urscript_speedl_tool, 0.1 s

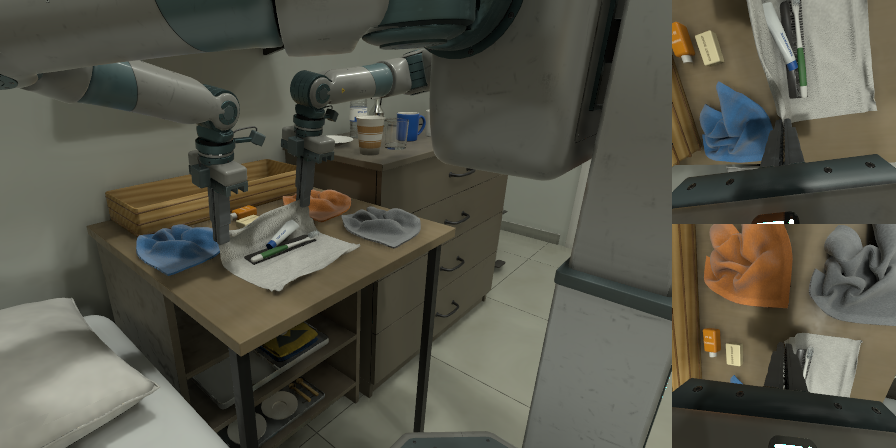R -81 318 960, -11 99 11, 71 15 -69, 3. L -234 334 784, -9 99 13, 71 15 -68, 4. Base. Camera 1160, 0 37 93, 100 1 0

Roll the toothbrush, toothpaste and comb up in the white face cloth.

speedl(in_tool([0.005, 0.051, -0.018, 0.24, 0.05, -0.01]), a=5) # right
rq_move(245) # right
speedl(in_tool([-0.009, 0.043, -0.006, 0.24, 0.02, 0.00]), a=5) # left
rq_move(245) # left
set_base([0.000, 0.000, 0.00])
